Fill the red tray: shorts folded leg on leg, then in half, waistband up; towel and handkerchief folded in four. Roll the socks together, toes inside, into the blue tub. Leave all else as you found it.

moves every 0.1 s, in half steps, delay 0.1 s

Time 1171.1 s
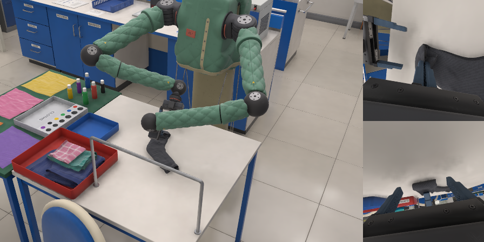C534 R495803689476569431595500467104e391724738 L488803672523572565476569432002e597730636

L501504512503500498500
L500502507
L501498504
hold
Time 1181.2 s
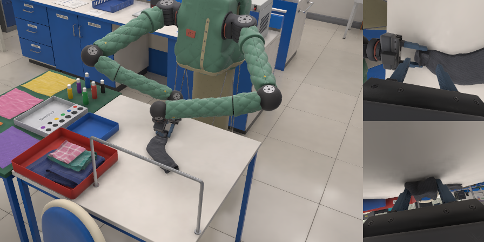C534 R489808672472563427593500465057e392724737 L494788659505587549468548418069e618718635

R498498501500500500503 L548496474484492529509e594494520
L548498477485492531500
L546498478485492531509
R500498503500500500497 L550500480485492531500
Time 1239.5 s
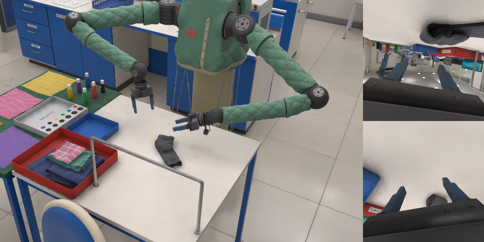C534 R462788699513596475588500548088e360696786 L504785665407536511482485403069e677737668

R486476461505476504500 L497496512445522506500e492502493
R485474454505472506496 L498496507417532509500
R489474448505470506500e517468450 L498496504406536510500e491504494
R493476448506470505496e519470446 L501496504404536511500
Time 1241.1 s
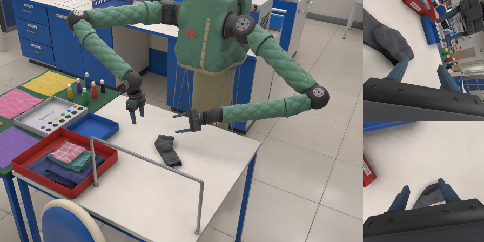C534 R458779664510599497542499591065e373684756 L504785666407536512481429567069e677736667

R502498496500498500500 L498498504491502502500
R502498496 L498498504493504500500
R502498496500498500500 L499496506493504500500
R500498497501498502500 L499496506493502500500
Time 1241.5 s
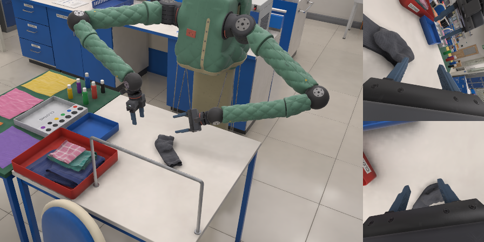C534 R458779663510599497541498591065e374684754 L504785666407536512483433572069e677736667

R500498497 L498496504493502500500
R500496497500498500500 L498496504491502502500
R500496497 L495496506491504502500e487500490
R500498497500498500500 L493496508493504500500e483482478
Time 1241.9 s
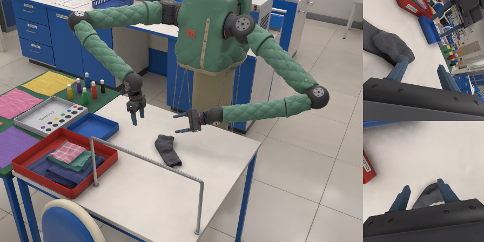C534 R459779661509600498539498592065e375684753 L504785666407536512486437577069e677735667

R500498497 L495496506493502500500e479464468
R500498497500498500500 L498496504490502500500e481456467
R500498497500496500500 L496496505490502500500e478456467
R500496497 L494496509493502500500e467454462
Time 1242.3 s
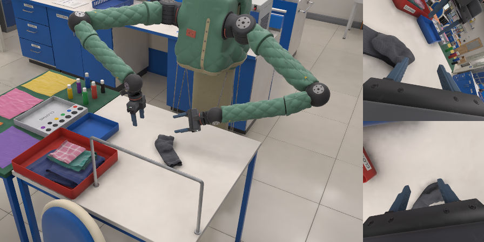C534 R459779660509600499538498592065e375684752 L504785666407536511487441580069e674726661

R502496496500498503500 L493496510493504500500e462442456
R502498496 L496496508493504500500e459434455
R502498496500498500500 L501494504493504500500e463436463
R499498498500498500500 L500496507493504500500
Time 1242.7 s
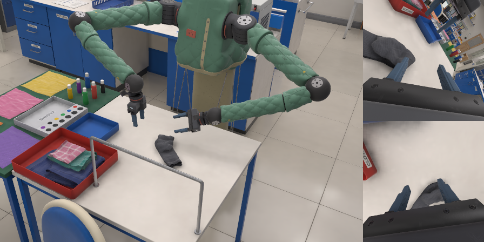C534 R459779659508600499537498593065e376684751 L504785666407535512490446583069e670713654

R500496497500498500500 L497496510493502500500
R500496497500498500500 L496496508493502500500
R504498495501496502500 L499500508488504501500
R510498470502490503500e529500459 L495496506461514504500
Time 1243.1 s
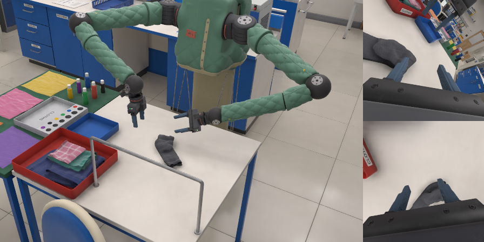C534 R460779658508600499535498594065e377684749 L504785666407535512492450586069e670713654

R518500444505482504496 L495498506430526507500
R528500430506478505500 L499498506416532510500
R532502429505476506500 L498496504413534510500
R536500431505476506500e568514424 L498498507411534511500
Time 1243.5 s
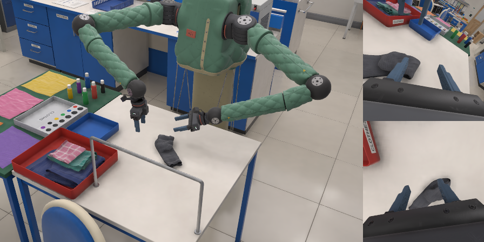C534 R464780645505600505522495597061e388685735 L504785666407536512512498599069e671716656

R538500437505476506500e571510428 L495496506411534511500
R540500443505478506495e572512432 L499496506414534509500
R545500447504476505500e574520432 L498496504413534510500
R547506455505476504500e574524438 L500500503413534510500
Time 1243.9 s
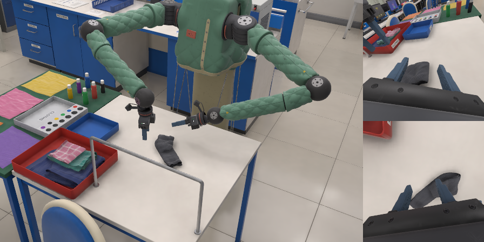C534 R472780631499600509505491599056e402686721 L504785666407536512532559574069e670715655

R549504461505478504500e576520441 L500498503411534511500e491500494
R549504466506480505496e575522444 L500496503411534511500
R553510471507482502500e575528447 L498498504411534511500
R553514473508484501500e574532452 L500496503413534510500e494510499
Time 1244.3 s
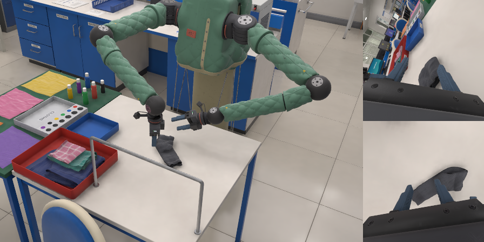C534 R483782622495599514489485598052e415689711 L504785666407535512537592513069e670716655

R551520475510484500500e580538453 L498496504412534508500e496508498
R553524473510484500500e582540459 L497496502413532510500
R543522481506486501496e571538465 L496498505422530508500
R526512491503492500500e549530476 L498496507454518505500
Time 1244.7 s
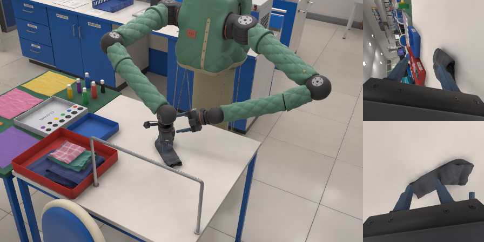C534 R494788616493598521478478595048e429694703 L504785666407535512525582448069e670715655

R508502497e529520486 L495492506481506502500
R502498499e521514492 L494494509488504501500
R504500499500498500500 L491494512490504500500
R507502500 L496496511490504500500
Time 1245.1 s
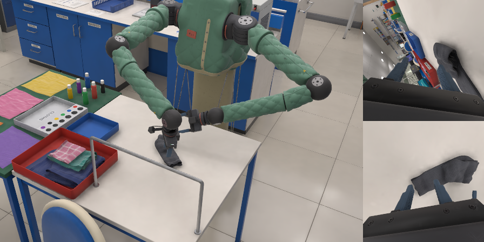C534 R497789614492597521476477594048e432695702 L504785666407536512520573435069e671715655

R509502498500498500500 L493492510488504501500
R507502500500498500500 L496498511491504502500e505540516
R507500500502498499500 L493494510490504503500e505540516
R504502499502498499500 L494496509488504501500e504538515
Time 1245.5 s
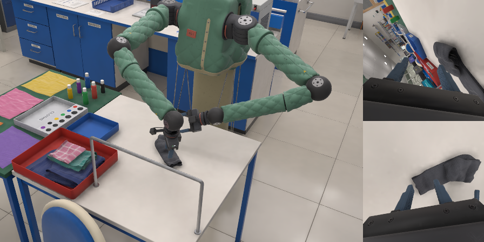C534 R499790614492597522474477594048e434696701 L504785666407536512517568429069e672719657

R504502499500498500500 L493492510488504501500e501534512
R504502499501498502500 L493494510490502500500e502538513
R507502500 L493496510488502501500
R507500500500498500500 L493496510488504501500e493508498
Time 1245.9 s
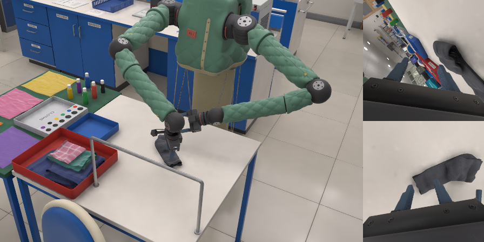C534 R500791613491597523473475593048e436697700 L504785666407536512514562423069e674723660

R507502500 L494494512488504501500e486492488
R506502498502498499500 L490492513488504501500e480480480
R506502498 L488496514490504500500e469462468
R504500499500498500500 L491496512490504500500e464444462
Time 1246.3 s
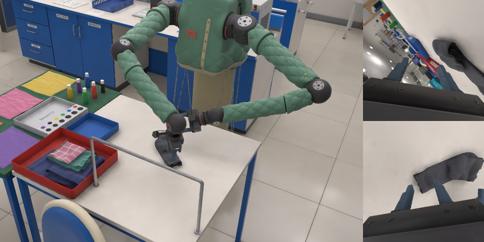C534 R501792612491597524471475592048e438699699 L504785666407535512511556418069e671718656

R510504497501496502500 L496494511477508502500e470454470
R524514489504492499500 L498496511448520507500e487484490
R536520485506490501497 L500498510429526508500e495504496
R532518486506490501500 L499498508433524507500
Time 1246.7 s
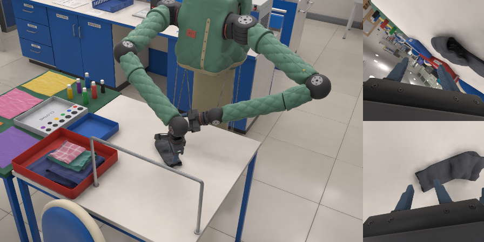C534 R505795610490596526468473590048e446702697 L504785666407536512500532405069e671715655

R524514492 L495496506448520507500
R509506498500498500500 L493498508472510503500
hold
hold
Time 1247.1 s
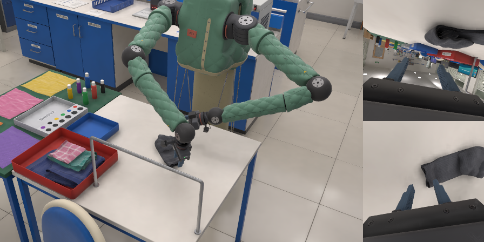C534 R509798608489596527464470589045e451704695 L504785666407536512488501401069e671717656

L499496506500500500500
R500496503 L499498506
hold
hold
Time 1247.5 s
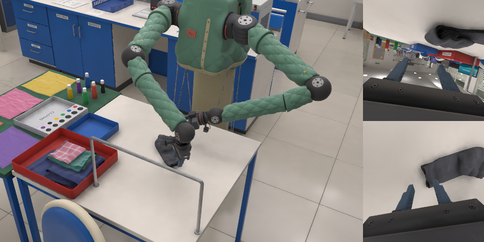C534 R509798608489596527464471589045e451704695 L504785666407536512488501401069e671716656

hold
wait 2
R498496504
R494496505
hold
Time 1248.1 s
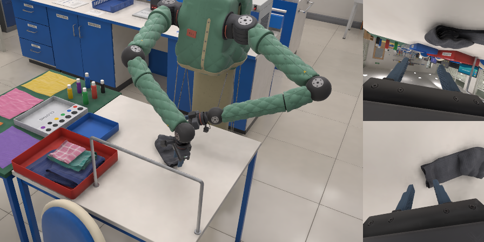C534 R509798608489596527464471589045e450704695 L504785666407536512488501401069e671716656

hold
hold
R499498506
R498502507500498500500
R496506511
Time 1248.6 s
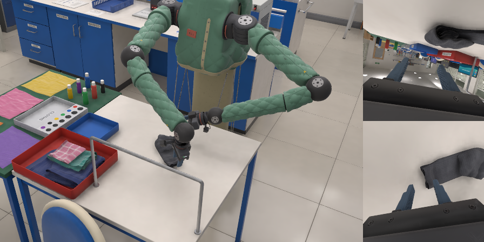C534 R508798608489596527464470588045e450704696 L504785666407536512488501401069e671716656

R495510514
R494514515500498500500
R495516514
R497516512
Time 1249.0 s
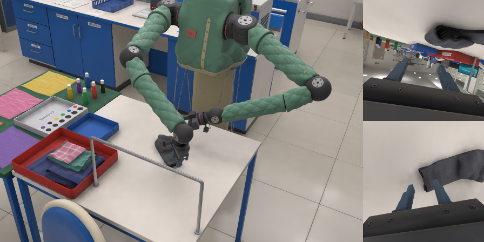C534 R507802611488595527463470588045e448706696 L504785666407536512488501401069e671716656

R497518512499498498497
R496516511e516516495
R496514508500500500500e522518493
R498508504
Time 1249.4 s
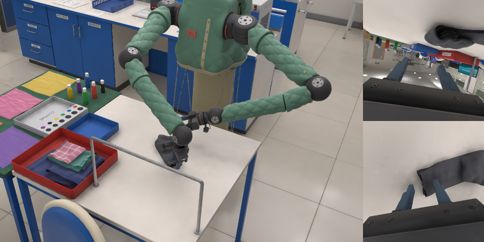C534 R507806612488596527462471588045e447707697 L504785666407536512488501401069e671716656

R498506504
hold
hold
hold
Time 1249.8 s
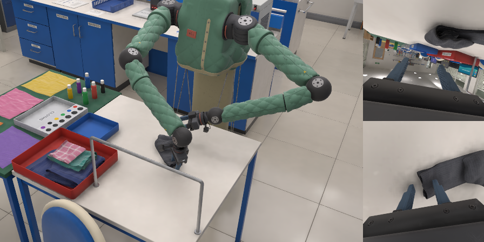C534 R507807612488596527462471588042e447708697 L504785666407536512488501401069e671716656

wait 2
R498500507500500500490
R497500512500500500481
R497500512
R496498511500502500477
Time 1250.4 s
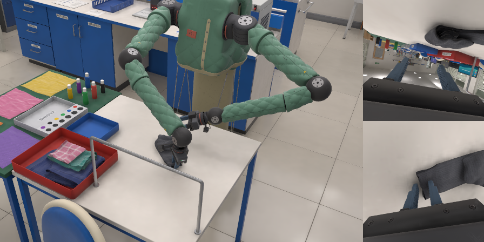C534 R506808613488596527462470588023e446708697 L504785666407536512488501401069e671716656

R496498511
R496496511
hold
hold
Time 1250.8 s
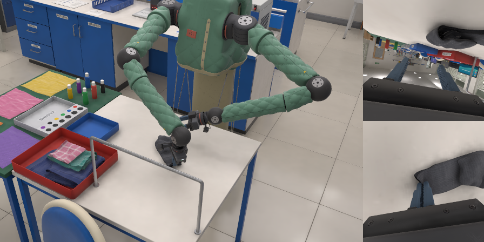C534 R505808615489595527463470588003e444708698 L504785666407536512488501401069e671716656

hold
hold
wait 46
R498488507496500498500
R494476512492502499500
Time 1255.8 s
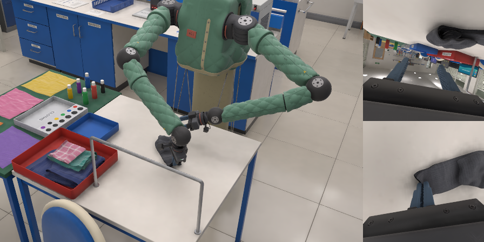C534 R505807615489596527463471588003e443708698 L504785666407536512488501401069e671716656

R489462516488504497500
R487454520485506494500e458476514
R485442524485506494500e452466519
R485432524485508494500e449462523
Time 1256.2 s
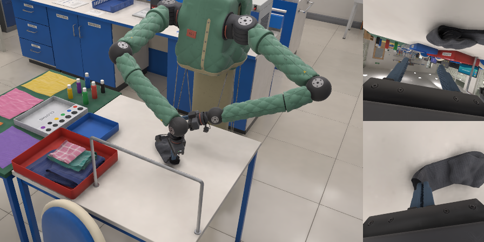C534 R503796619493599516466483592003e431699702 L504785666407536512488501401069e671716656

R487430522486508495500e455468521
R485428521488508497500e462466519
R489438518489506496500e469472515
R490442513492504496500
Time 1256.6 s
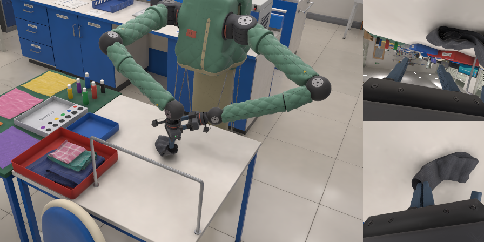C534 R500784623496600507470492595003e420689708 L504785666407536512488501401069e671716656

R494458512495504496500
R496470508496504498500
R498484504
hold
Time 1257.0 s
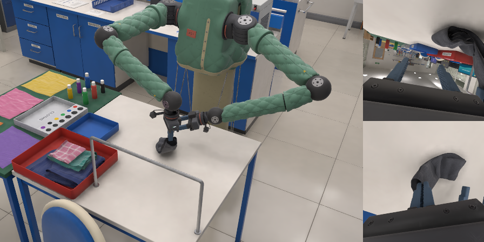C534 R499778624498600505472495596003e417686710 L504785666407536512488501401069e671716656

R500496503
hold
hold
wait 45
R495486506497502500500
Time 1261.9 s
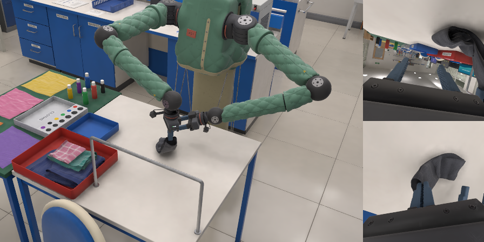C534 R499778624498600505472495596003e417686710 L504785666407536512488501401069e671716656

R492472509497504500500
R485456514497506500500
R482446519499508498500e486478511
R479434525499510498500e479466518
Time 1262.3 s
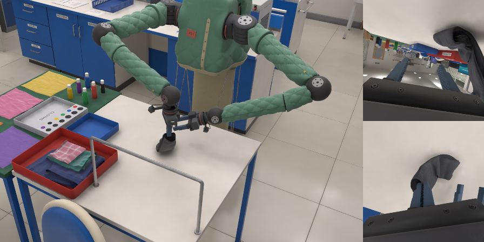C534 R496768627499600503477497597003e412681713 L504785666407536512488501401069e671716656

R476422528497512500500e475464521
R475420531497512500500e470464527
R474420532496512498500e473466525
R472424533496512498500e473468527
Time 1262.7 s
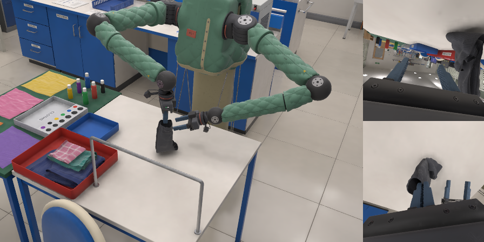C534 R492754632500600500484499599003e405671720 L504785666407536512488501401069e671716656

R472424533497512500500e474466529
R473424535499510498500e477468527
R475424536500510500500
R471424539500510500500
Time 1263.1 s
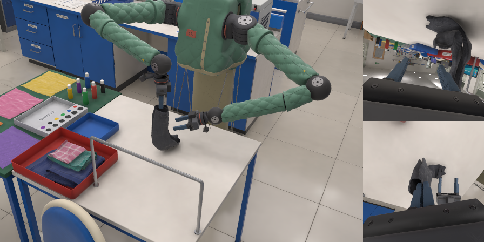C534 R485736640500600499493501600003e398662729 L504785666407536512488501401069e671716656

R474426542500510500500
R472426543502510499500e479468533
R473428545502510499500e481466534
R476428545500508500500e482470533
